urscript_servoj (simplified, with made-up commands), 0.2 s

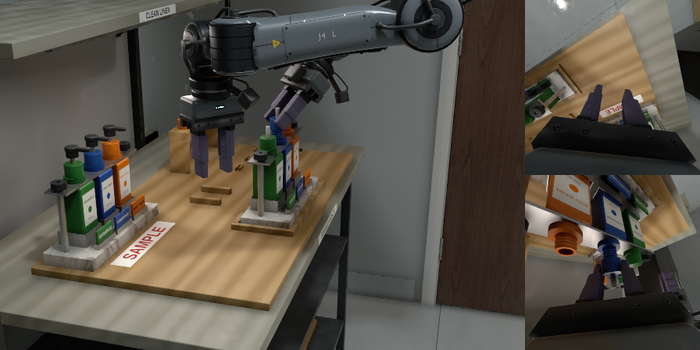R joints -44 -6 -8 110 -27 -31 -28, 238 -26 207, 48 52 -70, -74 67 0, 32. L joints -23 -5 19 111 -59 -87 1, 262 273 201, 0 0 -100, 62 79 0, 37. Torso joints 786. Base. Camera -142 1289 580, 28 -90 -34, -95 -30 0
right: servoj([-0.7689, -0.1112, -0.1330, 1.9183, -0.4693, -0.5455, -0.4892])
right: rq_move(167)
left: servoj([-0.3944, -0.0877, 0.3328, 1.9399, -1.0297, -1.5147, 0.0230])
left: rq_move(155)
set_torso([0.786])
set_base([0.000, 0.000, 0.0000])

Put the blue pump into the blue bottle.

right: servoj([-0.7474, -0.0901, -0.1283, 1.9058, -0.5033, -0.5513, -0.4736])
right: rq_move(255)
left: servoj([-0.3937, -0.0877, 0.3316, 1.9393, -1.0292, -1.5149, 0.0235])
